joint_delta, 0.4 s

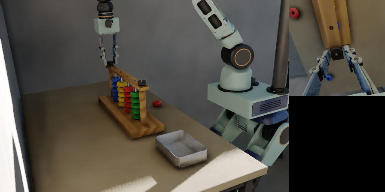R joints 16 31 -24 71 12 81 48, 504 -289 209, 0 0 -100, 100 5 0, 38. Torso joints 242. Base. Camera 892 929 484, -39 -86 -34, -90 43 -5

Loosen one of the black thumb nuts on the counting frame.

R431518382505566507969500
